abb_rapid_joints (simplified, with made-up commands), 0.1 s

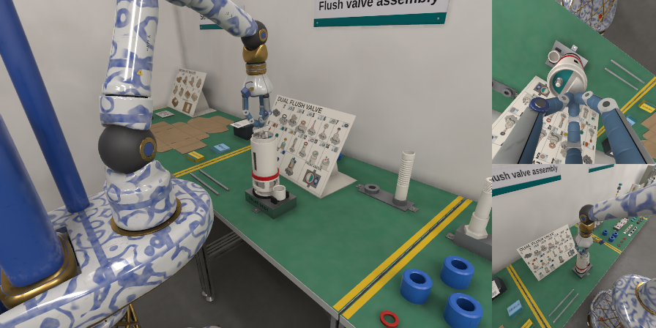R joints -30 18 -22 105 8 59 -86, 476 89 287, 0 0 -100, -1 100 0, 0, tips 0 -7 146, 7 4 146, -7 4 146. Torso joints 587. Base. Camera -74 -606 593, 51 73 -45, 79 -60 -8
MoveAbsJ [-29.9,18.2,-21.5,104.8,7.7,58.7,-85.5], v10, fine, tool0;
g_MoveTo 0.0;
Set_thumb [0.0,-7.5,146.0];
Set_index [6.6,4.1,146.0];
Set_middle [-6.9,3.8,146.0];
Set_torso [586.9];
Set_base [0.0,0.0,0.0];

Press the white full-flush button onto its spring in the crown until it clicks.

MoveAbsJ [-29.8,19.1,-21.4,105.2,8.1,57.8,-85.8], v40, fine, tool0;
g_MoveTo 0.4;
Set_thumb [0.0,-8.4,147.0];
Set_index [7.4,3.6,146.8];
Set_middle [-6.1,3.9,146.7];
Set_torso [585.7];
Set_base [0.1,0.0,0.0];
